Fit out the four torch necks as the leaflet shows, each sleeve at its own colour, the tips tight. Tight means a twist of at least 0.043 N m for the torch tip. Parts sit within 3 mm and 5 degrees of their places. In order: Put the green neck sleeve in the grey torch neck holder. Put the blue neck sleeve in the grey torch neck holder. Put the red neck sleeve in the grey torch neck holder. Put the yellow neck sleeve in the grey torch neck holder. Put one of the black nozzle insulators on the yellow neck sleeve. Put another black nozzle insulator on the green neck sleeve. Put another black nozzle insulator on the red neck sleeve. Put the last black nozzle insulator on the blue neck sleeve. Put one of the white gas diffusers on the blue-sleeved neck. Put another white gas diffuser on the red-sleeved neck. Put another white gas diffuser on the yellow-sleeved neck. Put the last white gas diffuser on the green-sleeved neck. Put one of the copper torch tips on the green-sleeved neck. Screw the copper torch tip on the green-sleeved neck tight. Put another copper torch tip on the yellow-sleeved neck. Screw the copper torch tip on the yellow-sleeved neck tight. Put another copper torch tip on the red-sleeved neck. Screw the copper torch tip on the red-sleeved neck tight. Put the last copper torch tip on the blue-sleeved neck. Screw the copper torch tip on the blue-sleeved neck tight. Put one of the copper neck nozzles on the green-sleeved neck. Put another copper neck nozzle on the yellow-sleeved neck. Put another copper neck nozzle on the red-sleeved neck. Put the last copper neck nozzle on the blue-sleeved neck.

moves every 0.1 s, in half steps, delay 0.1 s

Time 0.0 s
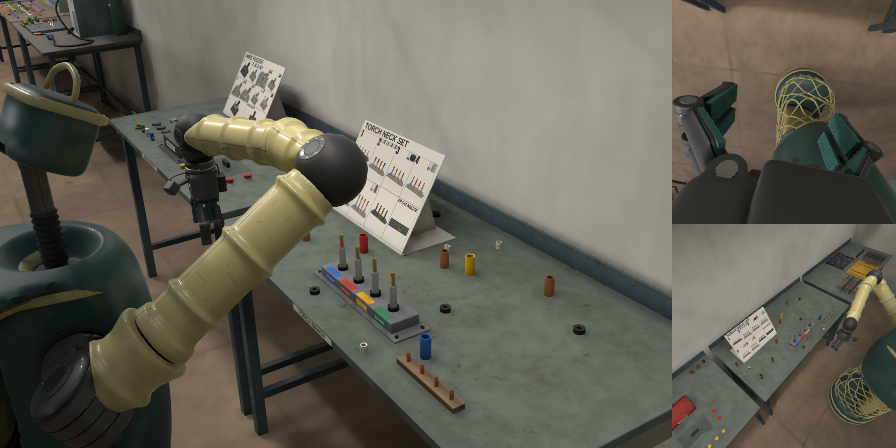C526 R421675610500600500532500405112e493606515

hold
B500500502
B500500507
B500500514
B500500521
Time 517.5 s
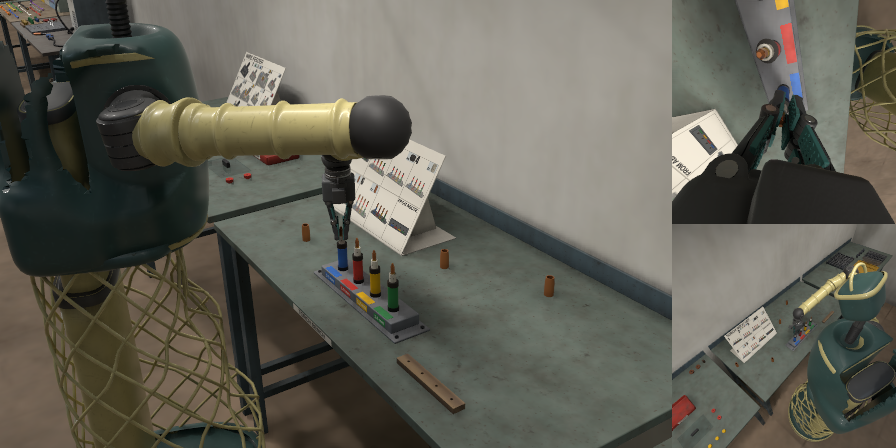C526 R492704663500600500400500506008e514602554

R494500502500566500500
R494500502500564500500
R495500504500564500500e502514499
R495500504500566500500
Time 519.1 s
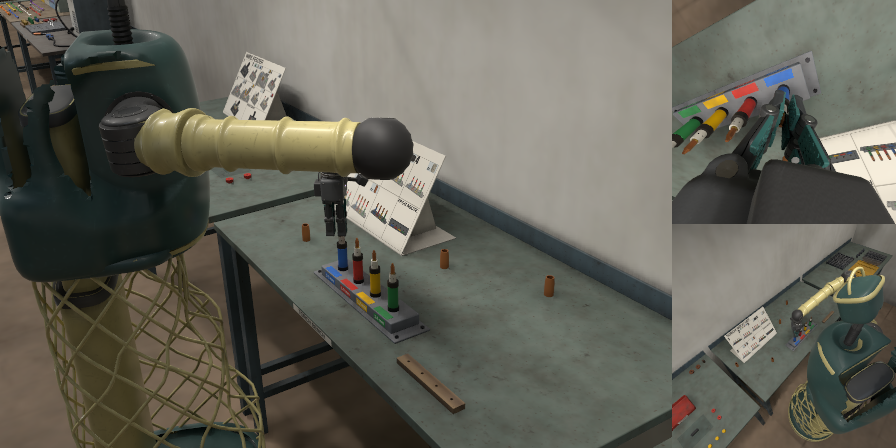C526 R490704667500600500516500599008e515612554

R501500504500532500500e500512500
R501500504500538500500
R501500502500528500500
R499500503500516500500
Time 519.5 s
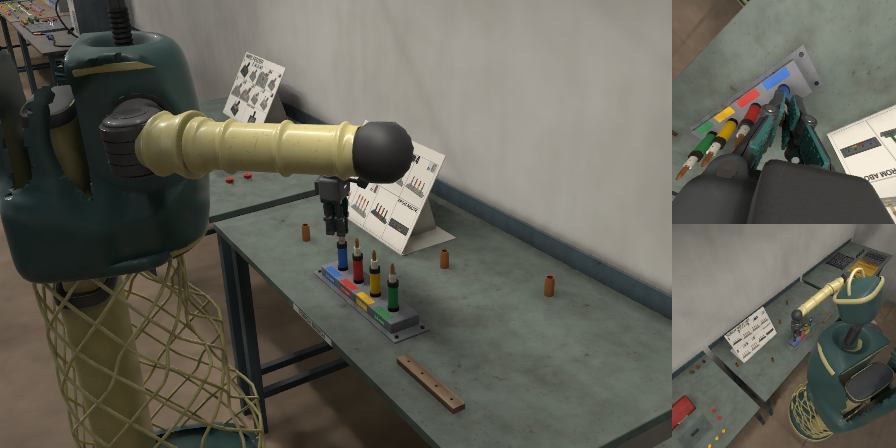C526 R490704667500600500538500592009e515613554

R499500503500510500500
R499500503500506500500
R498500501500506500500
R499500503500508500500
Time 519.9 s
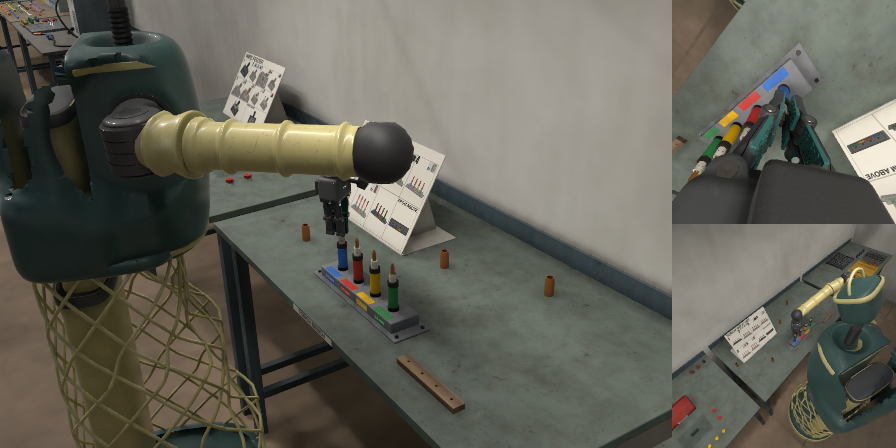C526 R490704668500600500545500589009e515614555

hold
hold
R500500500500506500500
R501500502500512500500
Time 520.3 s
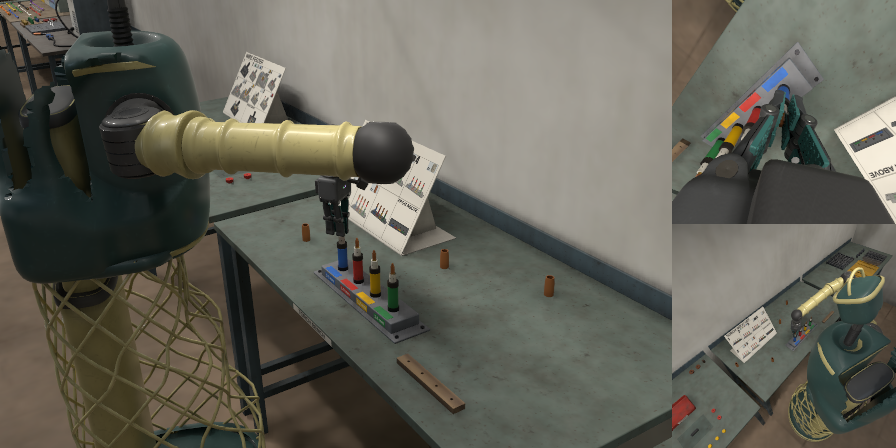C526 R490704668500600500548500588009e515614555

R501500502500520500500
R501500502500524500500
R501500504500526500500
R501500504500528500500
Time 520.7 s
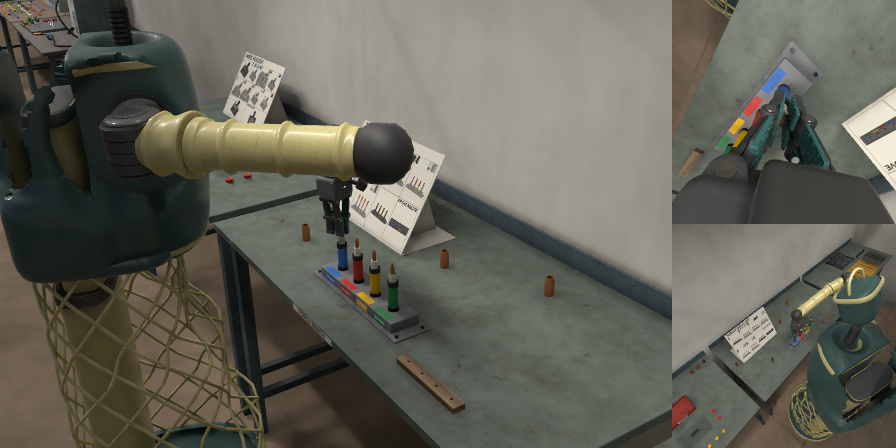C526 R491704668500600500561500579008e515614555

R501500504500528500500
R501500502500526500500
R501500502500520500500
R501500502500516500500
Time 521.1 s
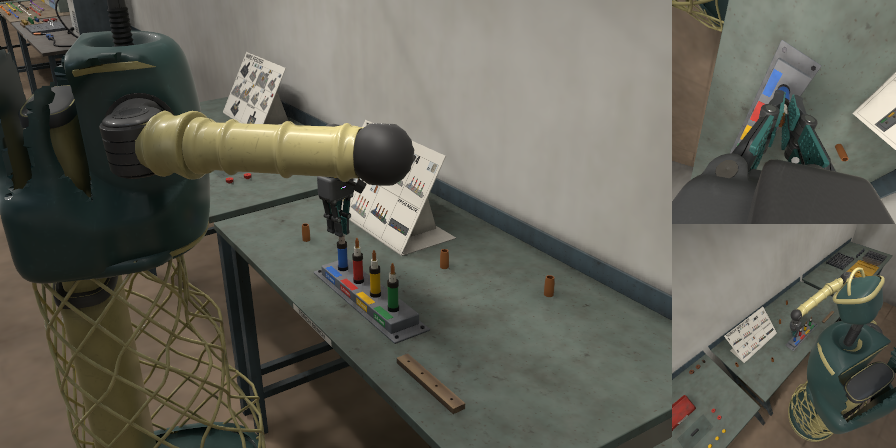C526 R491704669500600500576500565009e515615555

R500500500
hold
hold
R500500500500500500517
hold
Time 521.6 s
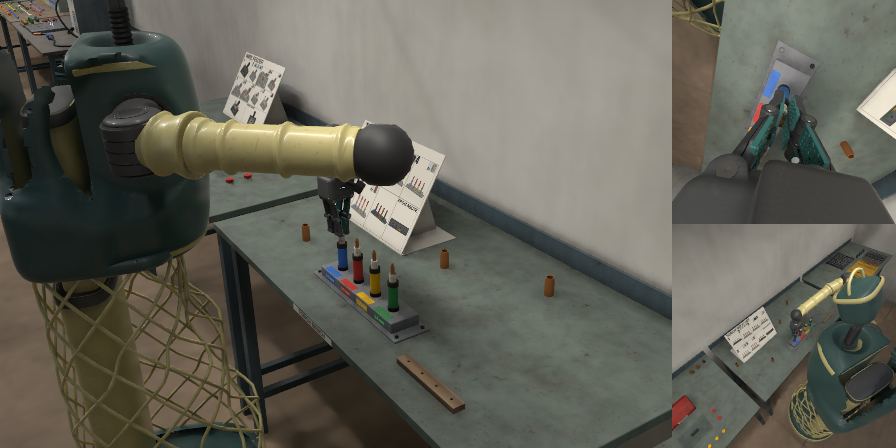C526 R491704669500600500579500561008e515615555

hold
hold
hold
hold
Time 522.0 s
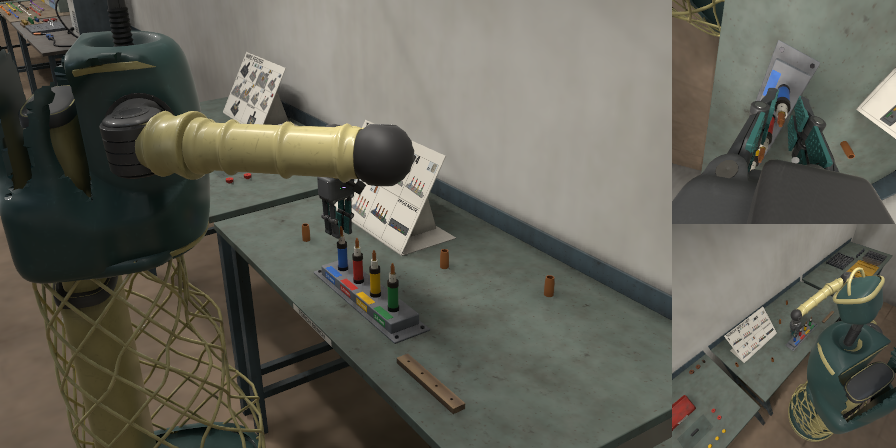C526 R491704669500600500579500561026e515615555

R498490501e499502496
R498480501
R500468500
R503458501500498500500
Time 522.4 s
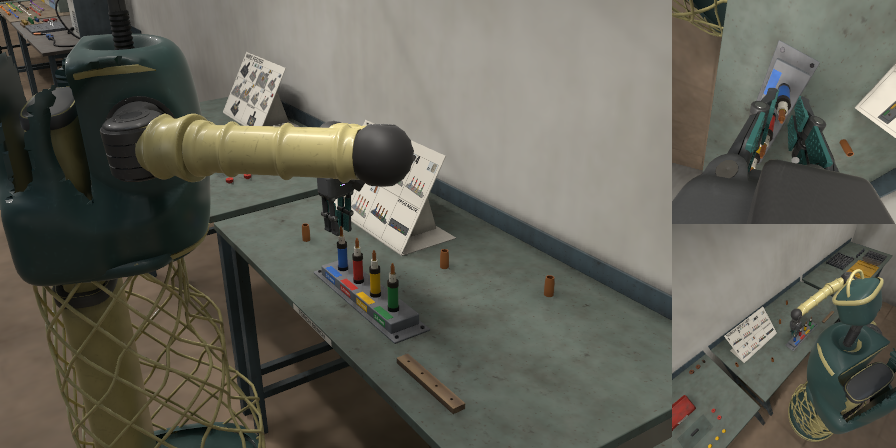C526 R491701668500600500579500561026e515615554

R516454498500486500500
R533458492500472500503
R555476486500460500500
R570494482500450500506e490500474
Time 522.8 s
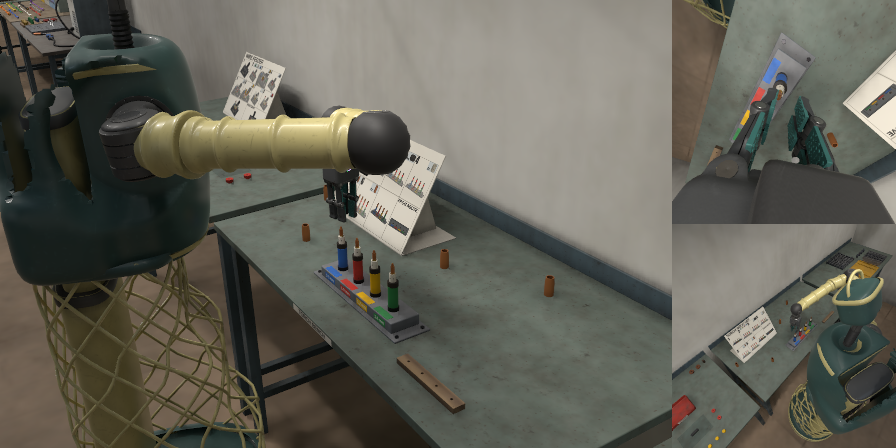C526 R496692667500600500569500573029e513608552

R576502480500444500500
R576506480500440500500
R576504480499438498503e491504482
R578500482499434498506
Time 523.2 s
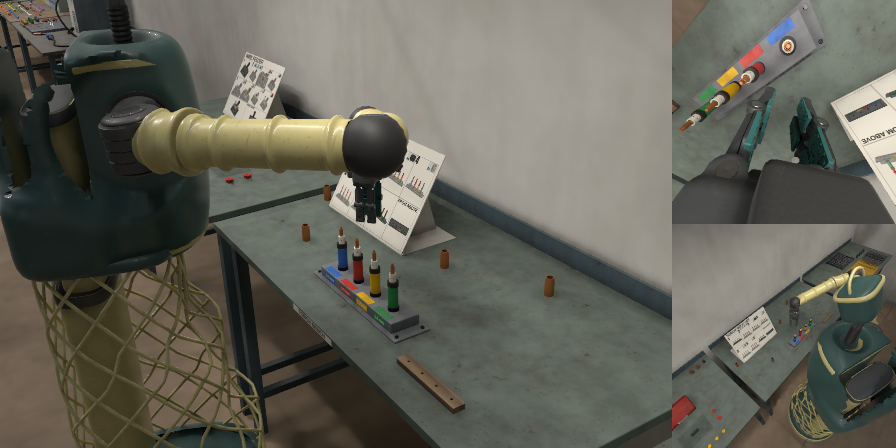C526 R513692663499600500531500595034e511607546

R576500480500432500500
R575500483500430500500
R574502481499426498500e497506492
R576504480501424497505
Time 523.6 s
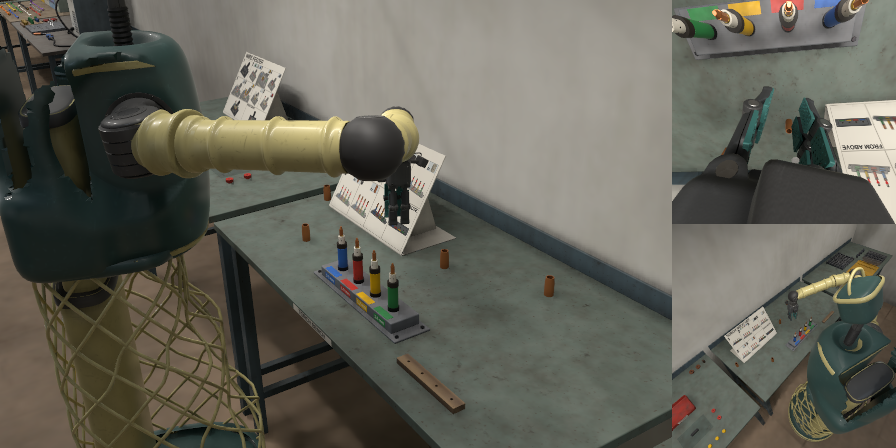C526 R530692659499600500479500598038e510607544

R576504480502424499500
R576502480500424500500
R577502482499422498503e502508506
R577502482499420498500
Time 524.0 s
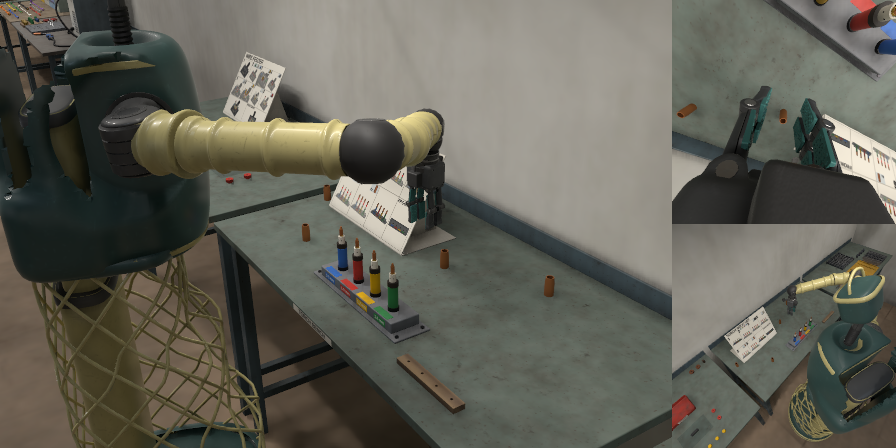C526 R547693654499600500428499569045e510608543

R577502482499420498500
R577500482501422497500
R575504483502422499500
R577504482500422500500e508514516
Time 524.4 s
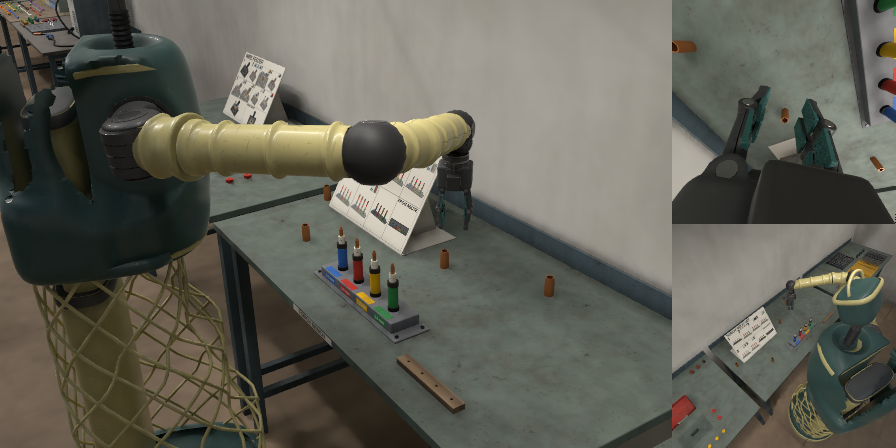C526 R565694650499600500401499516046e511610546

R577504482499422498500
R576504480499422498500
R576500480499424498500
R577502482501428497500
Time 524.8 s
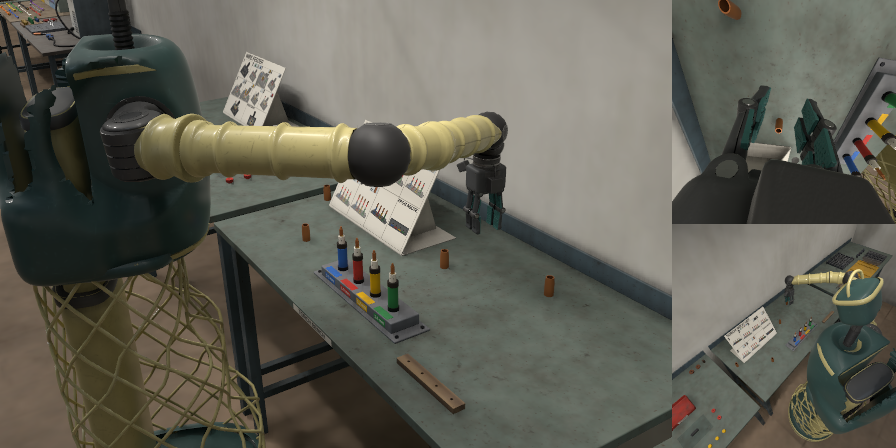C526 R582694646499600500410499457046e513613550

R575502483501430497500
R574504481499430498500
R574504481499432498500
R575506483499436498500
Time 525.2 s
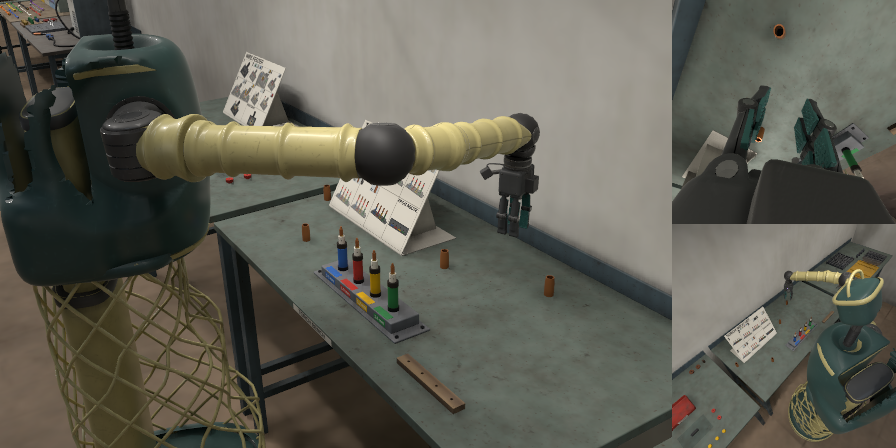C526 R599695642499600500445500416046e516615557

R575512483499440498500
R570522482499444498500
R553536489499454498500
R538542492499462498500
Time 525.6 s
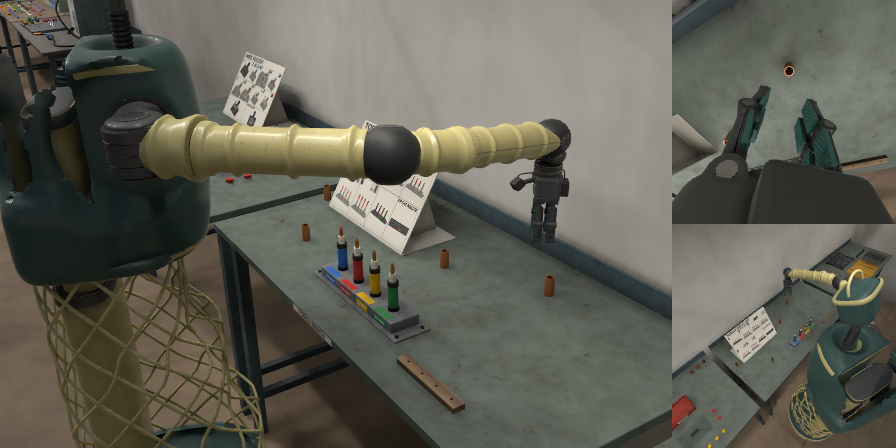C526 R615699637499600500486500401046e519619567

R524542495499472496500
R513540500499480496500
R504534500499490498500
R503528501
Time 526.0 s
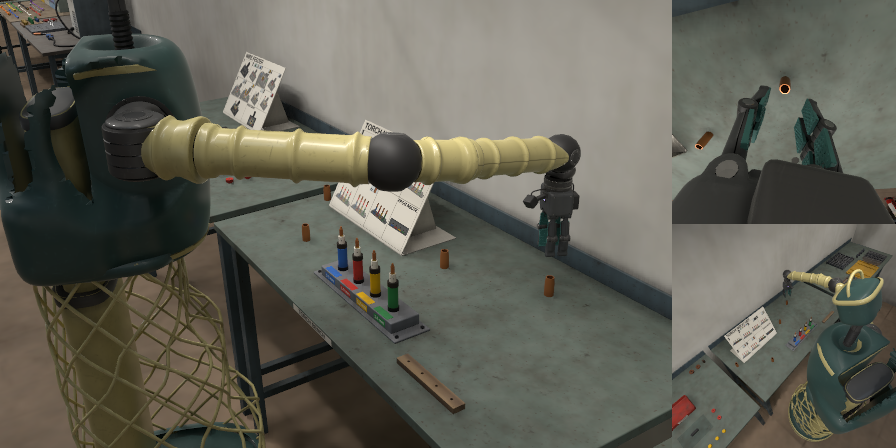C526 R620708636499600500506500400046e520625574

R501522502
R499518503
R498514501
R498510501
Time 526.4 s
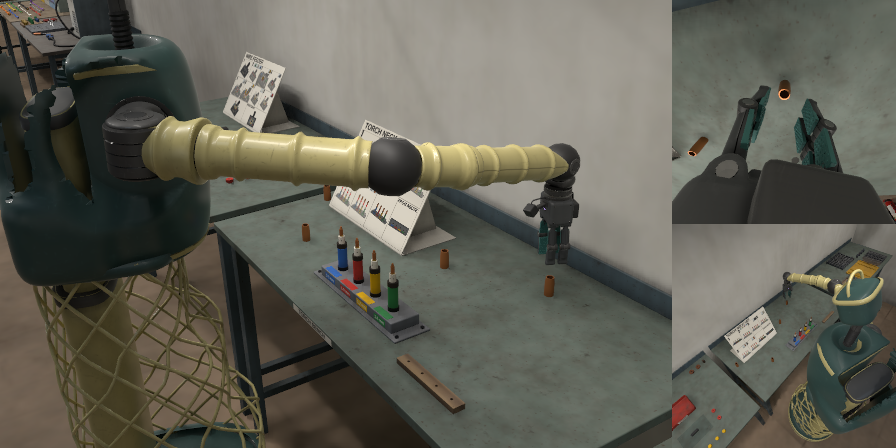C526 R620713637500600500506500400046e521628575

R500508500
R500506500
hold
R499500503
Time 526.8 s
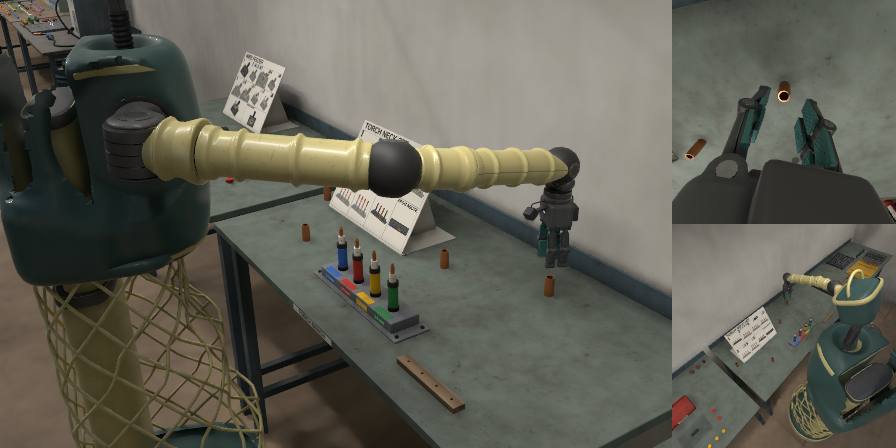C526 R620714636500600500506500400046e520629575

hold
hold
R500508500
R500520500
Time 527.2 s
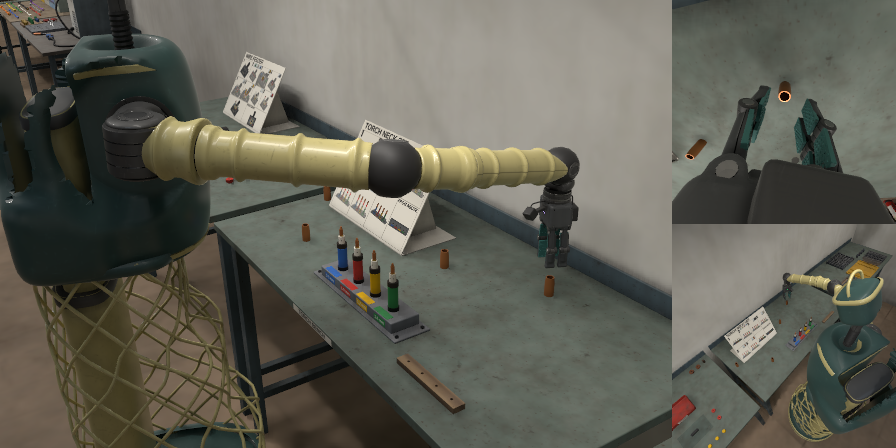C526 R620715637500600500506500400046e521629575

R498532501
R498538501500500500496
R497538499
R497534499500500500494
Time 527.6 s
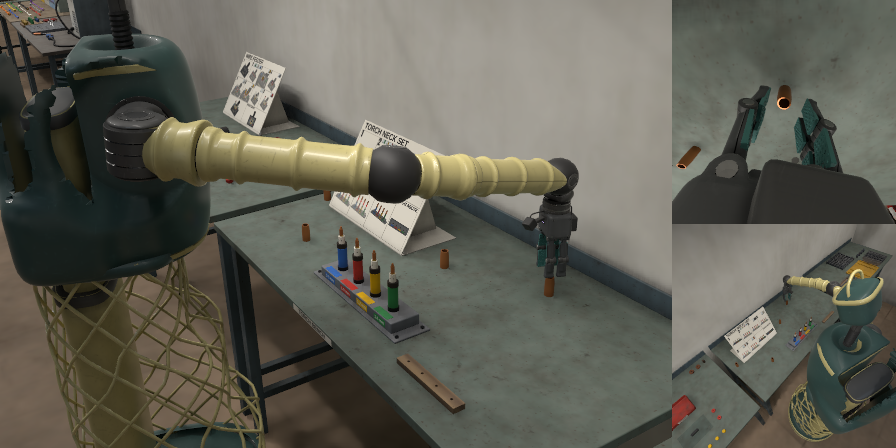C526 R620722637499600500506500400042e520633577

R498528501
R501524502
R501522502500500500497
R498518501
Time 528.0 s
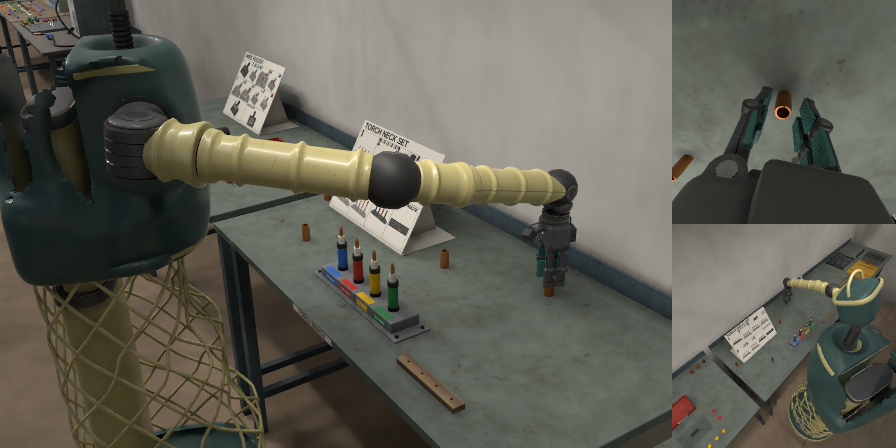C526 R620728636499600500506500400037e520637579

R498512501
R500508500
hold
hold
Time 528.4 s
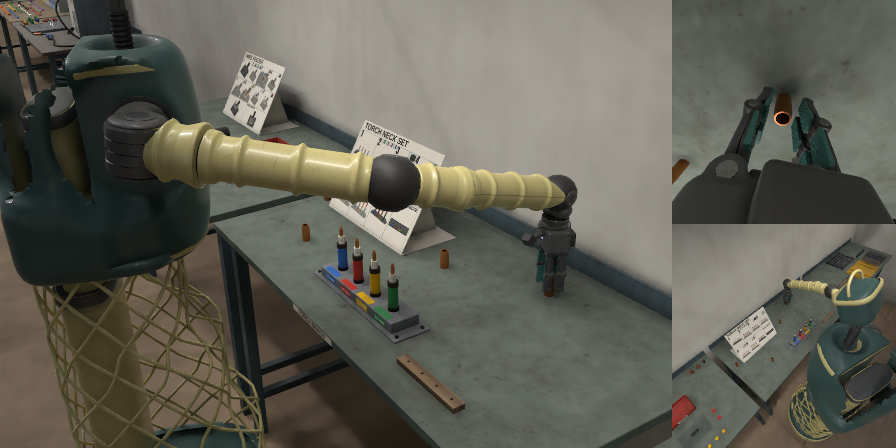C526 R620731636499600500506500400037e520639580

hold
hold
R500500500499500498475
hold
hold
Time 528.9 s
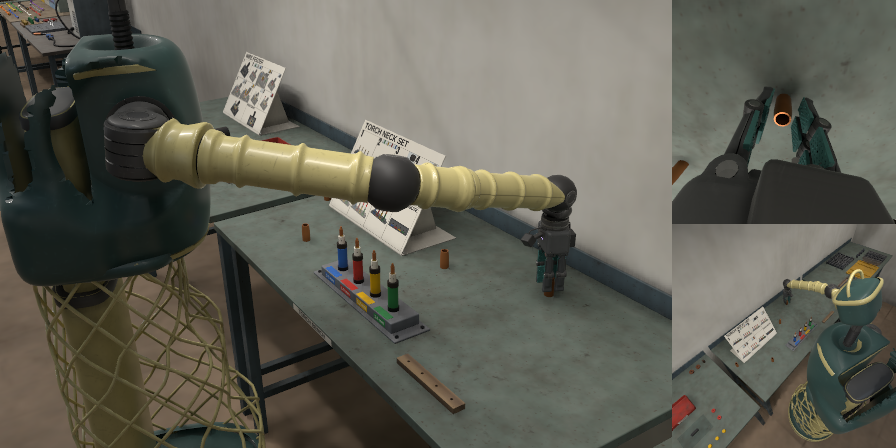C526 R620731636500600500506500400027e520639580

hold
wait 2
R498490501500498500500
R498478501
R501466502500498500500
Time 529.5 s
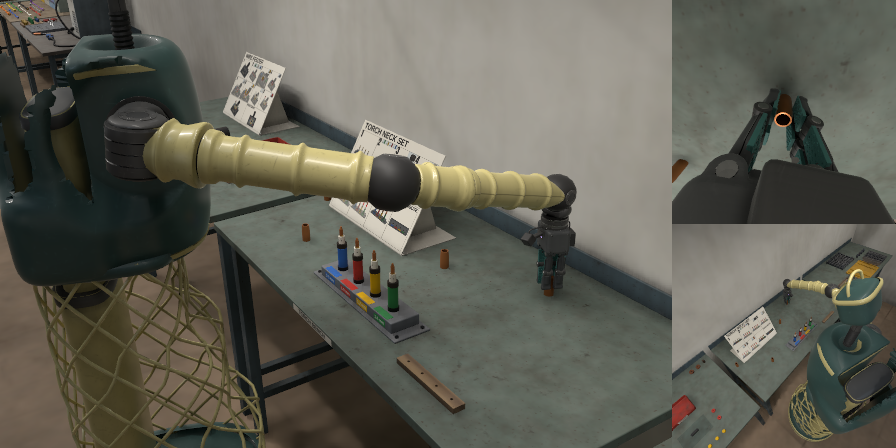C526 R620730636500600500507500400021e520638579

R501456502
R499444503501496502500
R499434503
R498426501500496500500
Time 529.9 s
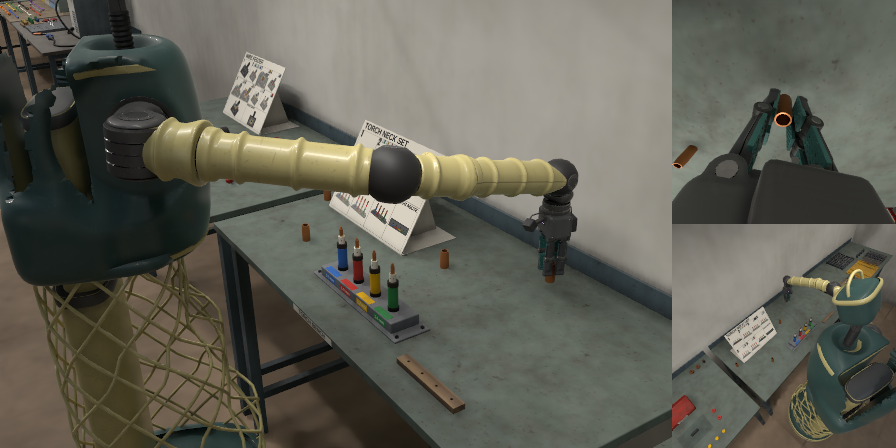C526 R620720637500600500509500400021e520633577

R497420499500494500500
R494416500500494500500
R487416500501496502500
R477422496501496502500
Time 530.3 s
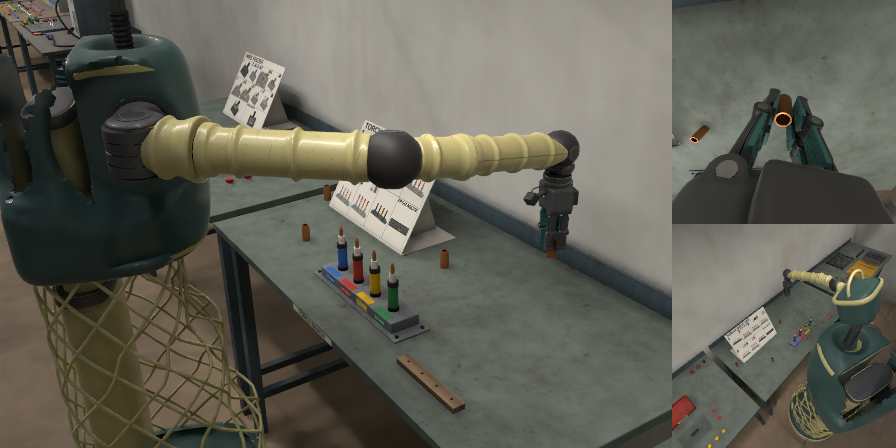C526 R619702637500600500513500401021e520624572

R465426492500494500500
R453436488500494500500
R441446486499494503500
R431462485499494503500
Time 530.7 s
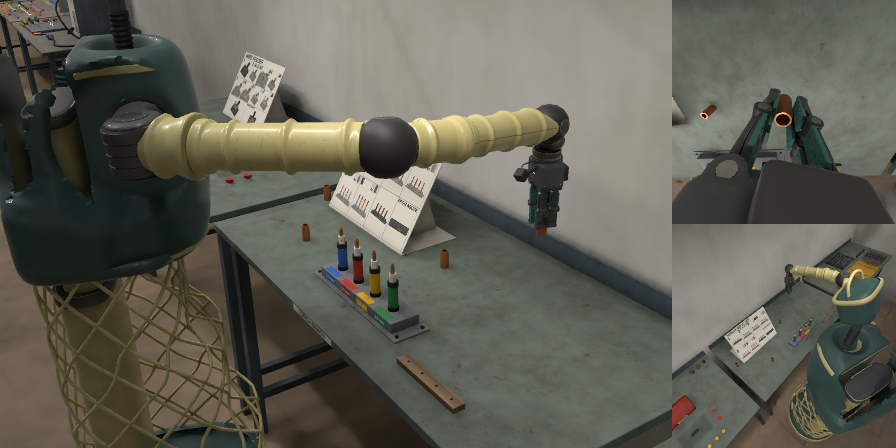C526 R611687634501600500517500401021e517614562

R424474485501496502500
R419486483501496502500
R418492481501494502500e469498435
R419498483
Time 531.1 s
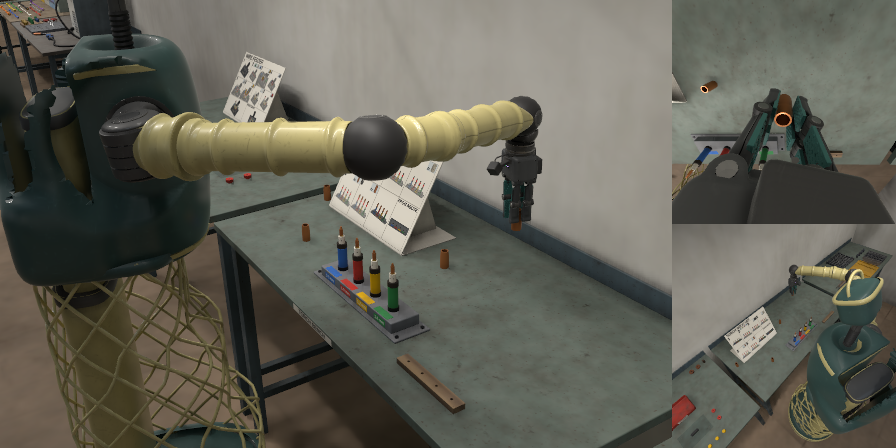C526 R594682631501600500521499402021e511608547

R419500483501496504500
R416500482499494503500
R416500482499494503500
R418500481501494502500
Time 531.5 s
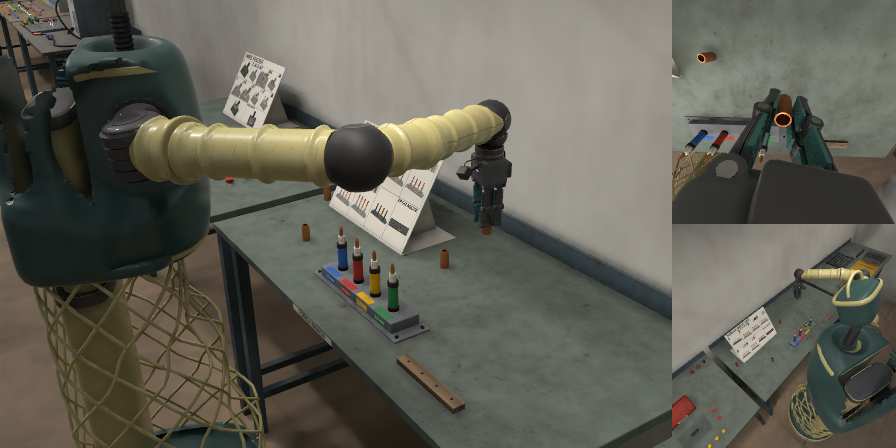C526 R576682626501600500525499403021e504608533

R419502483501494502500e466506449
R419502483
R419502483499496503500
R417502484501494502500
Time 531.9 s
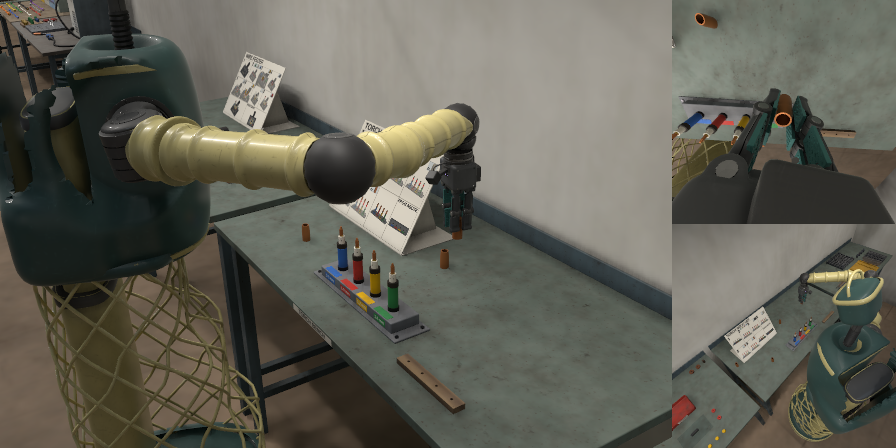C526 R558682622501600500528500404021e496607522

R417500484501494502500
R418500481499496503500
R419500483499496503500e464508460
R422500484501494502500
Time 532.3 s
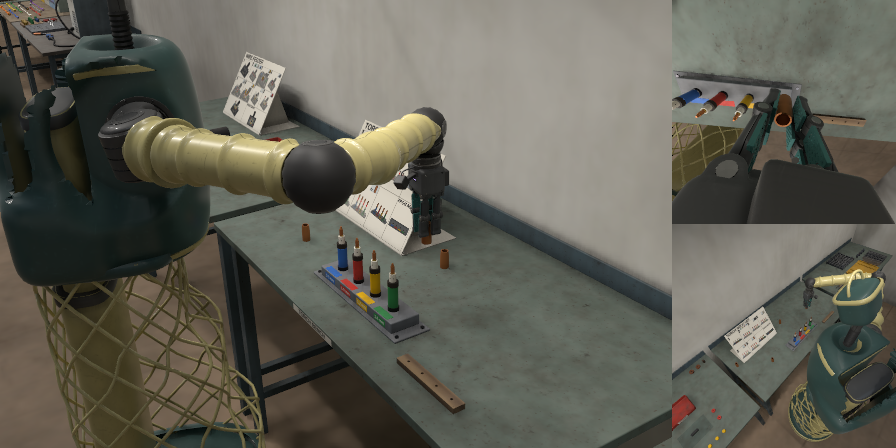C526 R540682618500600500532500405021e488607512

R425504483501494502500
R436514488
R450526493499496503500
R471534496
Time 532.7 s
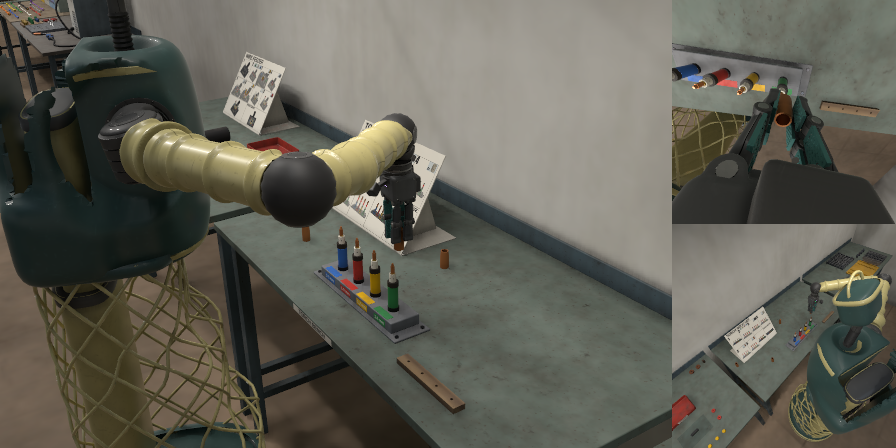C526 R525684614500600500536500407021e481609505

R487536499500498500500
R496532500500498500500
R498526501500498500500
R501520502
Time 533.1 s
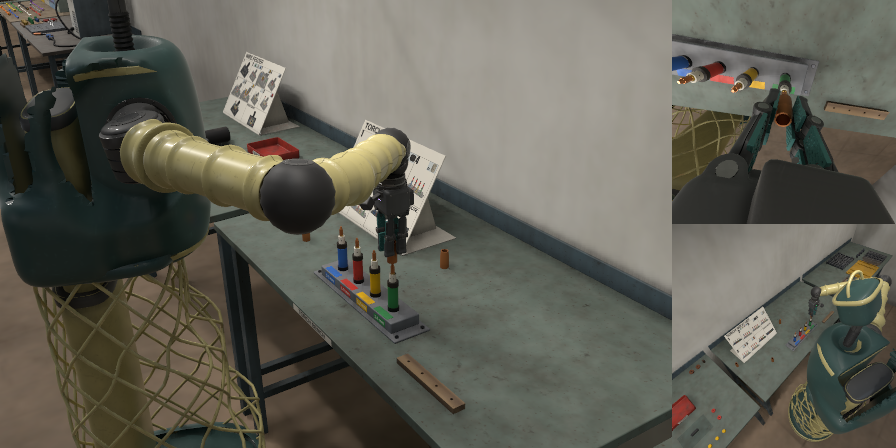C526 R522691614500600500538500407021e480611504

R501516502e502514499
R499514503500498500500
R500512500
R500508500
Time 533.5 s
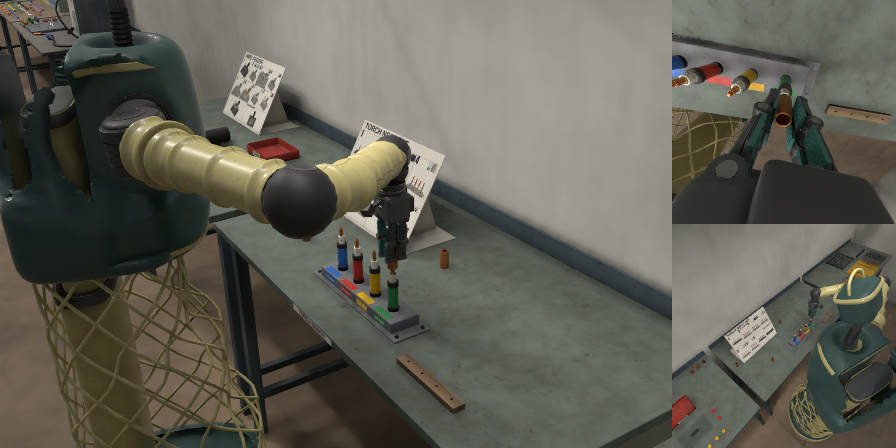C526 R522695614499600500539500408021e481613504

R500502500
R498502501
R499500503
hold
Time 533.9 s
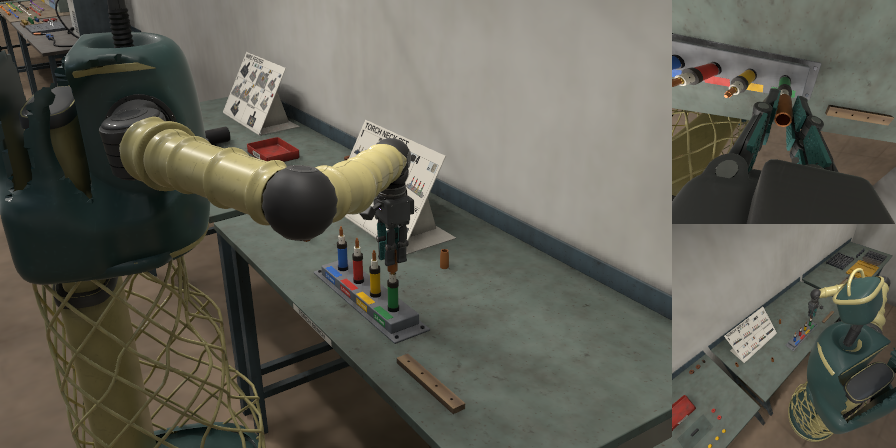C526 R522696614499600500539500408021e481614504

hold
hold
R498500501
R498502501
R501502502
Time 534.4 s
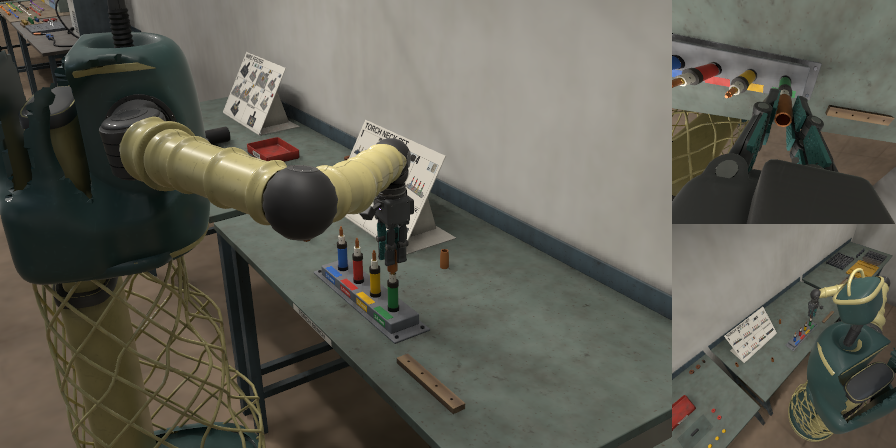C526 R522696614500600500539500408021e481614504

R501502502
R498504501
R498504501
R499504503
